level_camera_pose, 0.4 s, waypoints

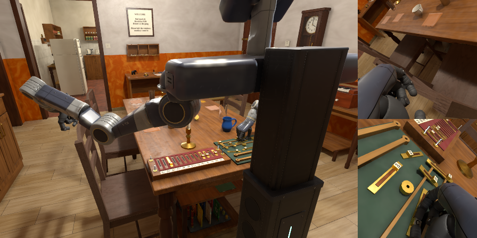R 405 604 1150, 0 100 0, -87 0 -49, 1, tips 18 33 106, 20 56 108, 7 43 70, -10 40 63, -21 39 56. L -486 361 827, 1 100 0, -16 0 -99, 13, tips 17 -27 107, 17 -67 108, 6 -43 74, -10 -40 66, -21 -39 60. Base. Camera 1375, -1 36 93, 100 1 0
R601651538500600500413500451001t500500500i500500500m500500500r500500500l500500500 L378590457501600500484500401013t500500500i500500500m500500500r500500500l500500500 B500500500

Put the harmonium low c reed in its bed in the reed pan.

R601641537500600500412500452000t500507496i501490494m500500495r500500495l500501497 Li499500500
